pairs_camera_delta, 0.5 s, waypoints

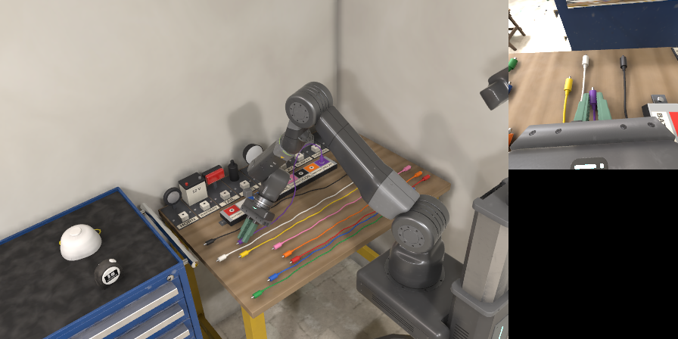R -36 226 1701, -49 87 5, -65 -40 65, 13. Base. Camera 1205, -9 -80 -59

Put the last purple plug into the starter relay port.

position x=+36 y=-135 z=-58 rotation rx=+12.8 ry=-0.8 rz=-17.1 grip=-12 | base forward=+0 left=+0 turn_left=+0.0
